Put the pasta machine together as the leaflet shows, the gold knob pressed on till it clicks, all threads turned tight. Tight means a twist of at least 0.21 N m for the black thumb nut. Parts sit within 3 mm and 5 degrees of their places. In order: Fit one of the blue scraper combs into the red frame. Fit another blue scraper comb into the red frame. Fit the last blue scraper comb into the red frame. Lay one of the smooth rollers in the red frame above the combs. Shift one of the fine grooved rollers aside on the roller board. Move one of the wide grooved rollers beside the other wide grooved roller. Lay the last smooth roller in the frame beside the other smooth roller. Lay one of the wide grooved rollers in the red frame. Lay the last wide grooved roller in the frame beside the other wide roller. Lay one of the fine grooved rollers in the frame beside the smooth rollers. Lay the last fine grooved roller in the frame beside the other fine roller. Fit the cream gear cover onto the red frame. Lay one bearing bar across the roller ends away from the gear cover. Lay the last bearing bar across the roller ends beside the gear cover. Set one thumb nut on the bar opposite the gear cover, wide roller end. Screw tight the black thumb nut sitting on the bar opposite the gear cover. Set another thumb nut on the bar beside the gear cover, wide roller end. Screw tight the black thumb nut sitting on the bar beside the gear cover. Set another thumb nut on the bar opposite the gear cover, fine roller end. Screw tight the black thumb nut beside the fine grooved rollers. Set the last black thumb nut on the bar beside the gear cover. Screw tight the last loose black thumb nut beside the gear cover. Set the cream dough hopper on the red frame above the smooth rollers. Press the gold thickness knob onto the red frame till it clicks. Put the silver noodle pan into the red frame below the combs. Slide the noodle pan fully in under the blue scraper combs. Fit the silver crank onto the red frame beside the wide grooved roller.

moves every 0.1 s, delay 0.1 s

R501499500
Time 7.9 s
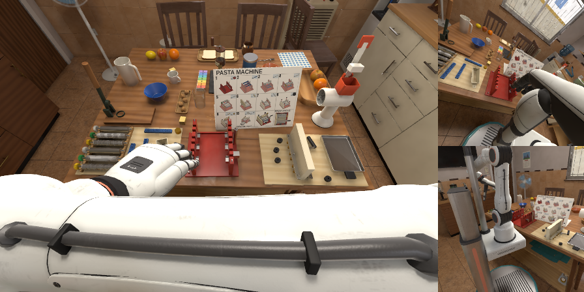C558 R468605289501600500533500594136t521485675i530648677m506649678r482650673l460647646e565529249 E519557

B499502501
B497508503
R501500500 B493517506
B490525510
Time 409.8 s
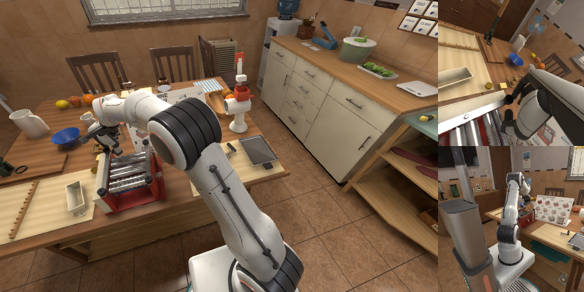C546 R383649390500600499415500553016t524540655i524594657m509562605r486557594l470556585e487554312 E482546

R478499473i500499500
R492498474i499500500
R504498485t507506498i500501500
R513498503
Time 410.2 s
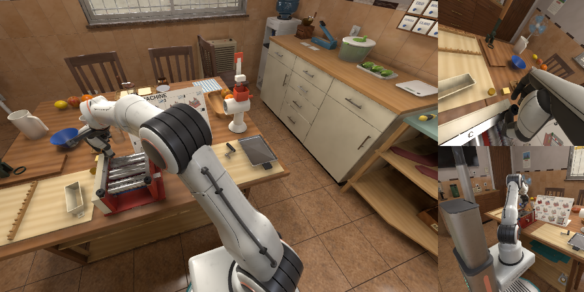C546 R377649383500600500415500553017t524539655i524593657m509562605r486557594l470556585e486552308 E482546

R512499511t500501500
R507499509t499500501i500499500
hold
Rt500499500
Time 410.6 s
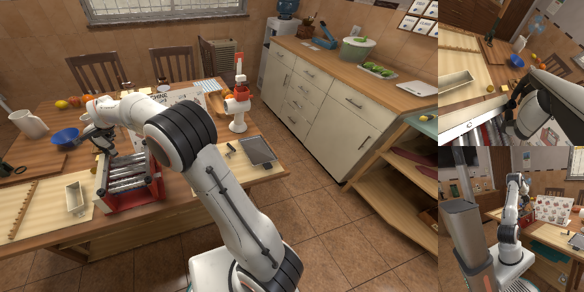C546 R381649386500600499415500553016t524541655i524594656m509562605r486557594l470556585e487552309 E482546

hold
R501499499500499500500t500500499
R501499499500495500500
R501499500500490500500
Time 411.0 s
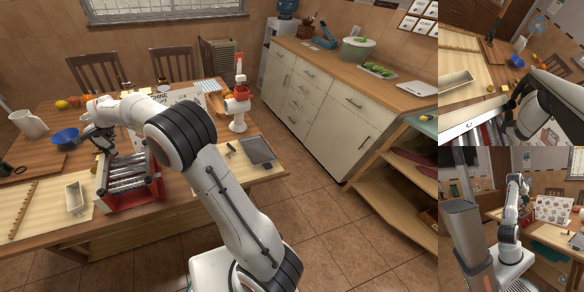C546 R381649385500600500413500550016t524540654i524593657m509562605r486557594l470556585e487553310 E482546

R501499500500489500500
R501499500500490500500t500500501
R501499500500494501500
hold
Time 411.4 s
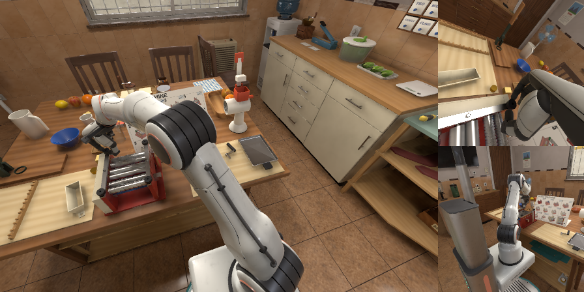C546 R380649386500600500407500537016t524540655i524593657m509562605r486557594l470556585e487554312 E482546

hold
R502499499500500500500t500503500i500497500
Rt500505500i500495500
R501498499i500495500
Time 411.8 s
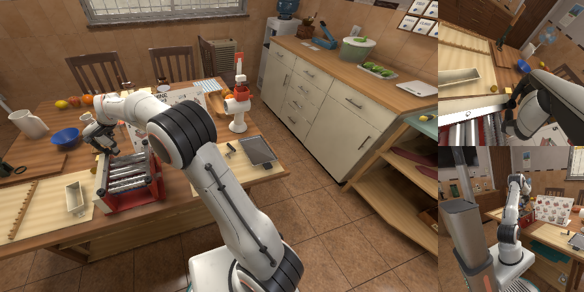C546 R381649386500600500407500537013t524543655i524591657m509562605r486557594l470556585e487554312 E482546

Ri500498500
Rt500498499
Rt501506496i502491496m500500498r500500498l500500498
Rt502515493i503483492m500500495r500500496l501500496
Rt502517492i504481490r500500496
Rt502518492i504481490m500500495r500500496l501501496
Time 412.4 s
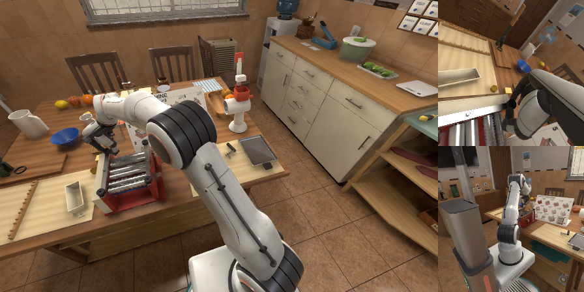C546 R380649386500600500407500537008t525546653i525588656m509562601r486557591l470556582e487554312 E482546

Rt502518492i504480489m500500496r500500496l501501496
Rt501520492i503478489m500500496r500500496
Rm500500496r499501496l500501497
Rm500500496r499501496l500501497
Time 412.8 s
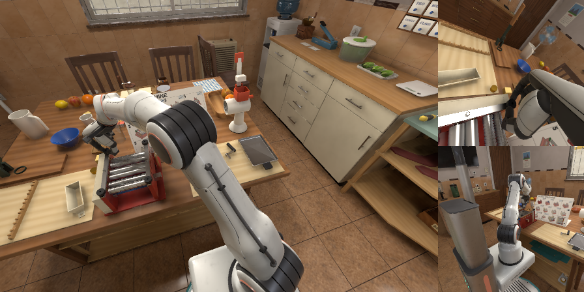C546 R380649386500600500407500537007t525546653i525588656m509562596r487557586l470557578e487554312 E482546

R501498499500500500500m500500496r499501496l500501497
R502498499500506500500m500501496r500501497l500501497
R502498499500513500500
R502498499500516500500m500502498r500502498l500501498
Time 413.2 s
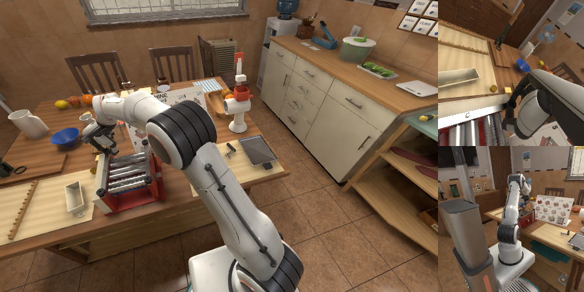C546 R381649385500600500410500544007t524547654i525588656m509562591r486558582l469559574e487553310 E482546

R502498499500516500500
R502498499501516500500
R502498500501516500500t506520491m500500499r499502499
R503498500501516500500
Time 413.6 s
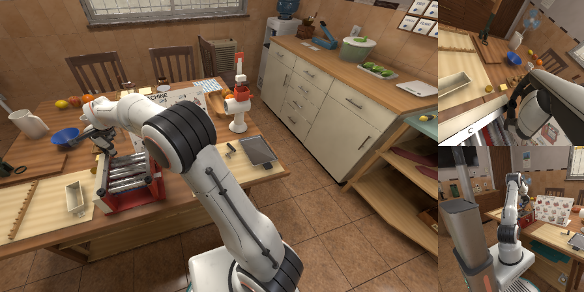C546 R381649385500600499425500566007t520547653i525587656m509564589r486560580l469559572e487552307 E482546

R503498499500517500500
R502498499500517499500
R502498499501516499500
R503498499501513500500t510520491i504480490
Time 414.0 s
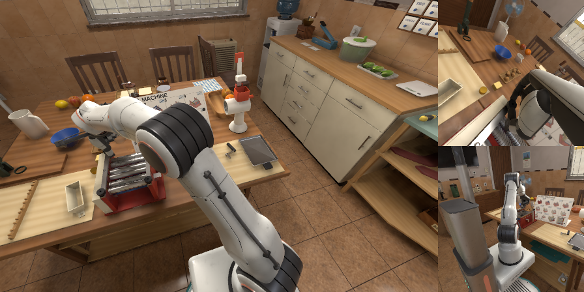C546 R381649385500600499443501582007t517547654i525587656m509564589r485561580l469559572e485552304 E482546

R503499499501509500500
R503499500500507499500
R503499499500507499500t512520490
R503499499500507500500
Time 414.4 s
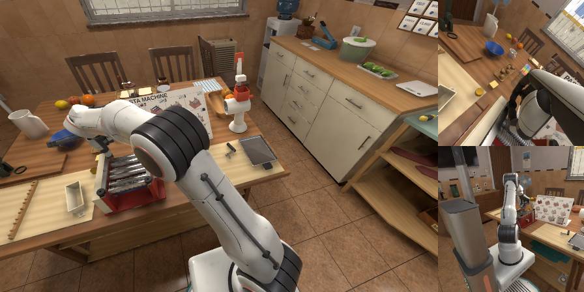C546 R381649385500600499450501587007t517547654i526587656m509564589r485561580l469559572e484552304 E482546

R503498499500507500500
R501498499500498500500
Rt513520490
hold
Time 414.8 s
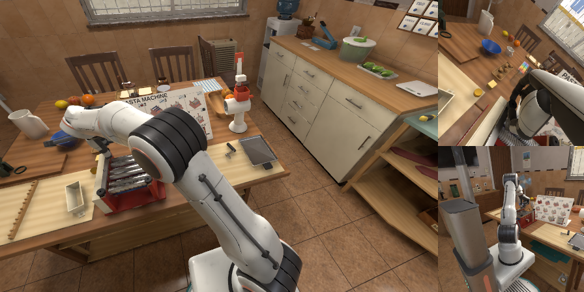C546 R381649385500600499451501587007t518547654i526587656m509564589r485561580l469559572e484552304 E482546

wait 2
Rt507511496i501490496
Rt499500500i500499500
Rt500499500i500501500
Rt501499500i500501500
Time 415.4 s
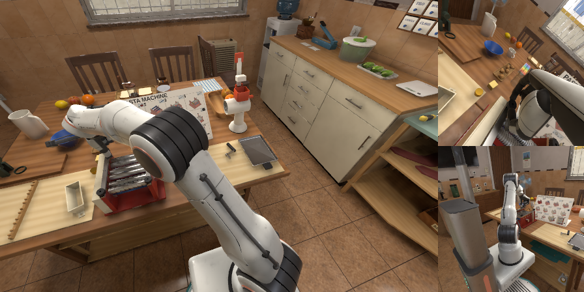C546 R380649385500600499451501587010t517545654i526588657m509564589r485561580l469559572e484552304 E482546

Rt502498499i500501499
R502499500t501498499i500502499
Rt500496500i499503499
Ri500503500
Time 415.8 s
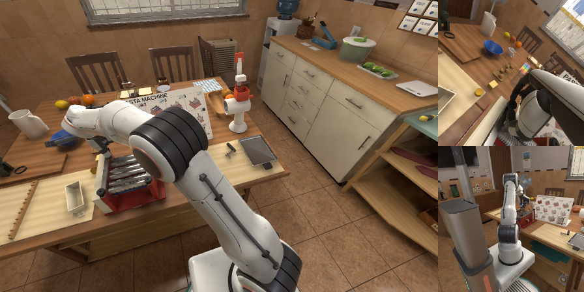C546 R381649385500600499452501587014t519543653i526591656m509564589r485561580l469559572e483552304 E482546

Rt500498500i500502500
Rt502500500i499501500m500498507r501497504l499499502
Rt504500501m500497510r501497509l500497507
Rt504500501m500499512r501500507l500498505
